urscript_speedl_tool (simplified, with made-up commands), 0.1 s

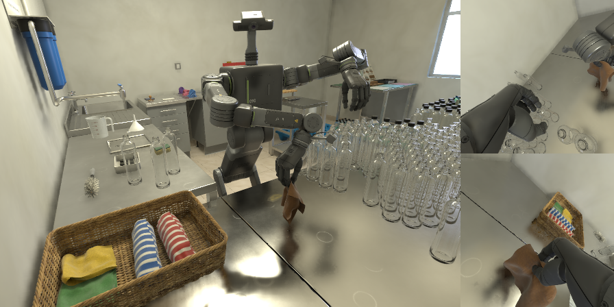R 199 438 764, 6 100 3, -83 7 -55, 0, tips 15 47 122, 18 58 126, 4 54 124, -13 50 122, -27 52 109. L 458 212 956, 0 100 0, -17 0 99, 30, tips 15 -24 125, 21 -69 125, 4 -69 125, -13 -70 122, -28 -72 110. Base. Camera 604, -2 38 93, 100 4 0

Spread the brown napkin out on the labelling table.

right: speedl(in_tool([0.000, 0.000, 0.000, 0.00, 0.00, 0.00]), a=5)
right: rq_move(255)
right: set_thumb([0.000, 0.000, 0.000])
right: set_index([0.000, 0.000, 0.000])
right: set_middle([0.000, 0.000, 0.000])
right: set_ring([0.000, 0.000, 0.000])
right: set_little([0.000, 0.000, 0.000])
left: speedl(in_tool([0.000, 0.000, 0.000, 0.00, 0.00, 0.00]), a=5)
left: rq_move(174)
left: set_thumb([0.000, 0.000, 0.000])
left: set_index([0.000, 0.000, 0.000])
left: set_middle([0.000, 0.000, 0.000])
left: set_ring([0.000, 0.000, 0.000])
left: set_little([0.000, 0.000, 0.000])
set_base([0.000, 0.000, 0.00])
